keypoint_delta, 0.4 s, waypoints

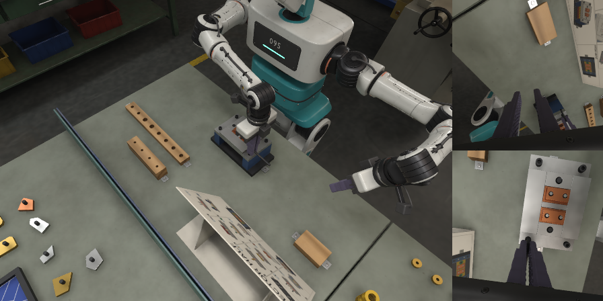R 94 857 607, -2 100 2, 75 0 67, 6. L 328 776 425, -28 91 31, -90 -14 -40, 26. Base. Camera 983, 1 82 58, 100 -1 0

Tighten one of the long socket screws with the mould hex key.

R498500499504500508501500493 L500500500 B500500500
